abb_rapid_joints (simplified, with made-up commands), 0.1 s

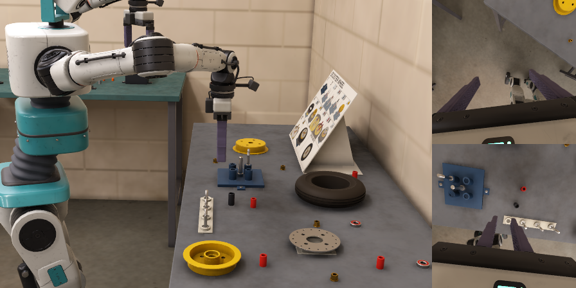R joints 116 56 -119 102 102 -79 63, 461 -305 981, 1 0 -100, -36 -93 -1, 34. L joints 131 65 -104 105 -66 108 -119, 388 335 1153, 0 0 -100, 32 -95 0, 128. Torso joints 391. Base. Camera -102 -1702 1486, 35 89 -30, 93 -36 2
T_ROB_R: MoveAbsJ [115.7,56.0,-119.2,102.3,102.1,-79.4,62.7], v10, fine, tool0;
T_ROB_R: g_MoveTo 34.4;
T_ROB_L: MoveAbsJ [131.0,64.6,-103.6,105.3,-66.4,108.0,-118.7], v10, fine, tool0;
T_ROB_L: g_MoveTo 128.0;
Set_torso [391.1];
Set_base [0.0,0.0,0.0];

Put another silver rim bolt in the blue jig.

T_ROB_R: MoveAbsJ [118.6,65.9,-121.7,109.5,99.0,-81.4,60.8], v400, fine, tool0;
T_ROB_L: MoveAbsJ [131.1,64.5,-103.6,105.3,-66.4,108.1,-118.6], v10, fine, tool0;
Set_base [-0.1,0.0,0.0];
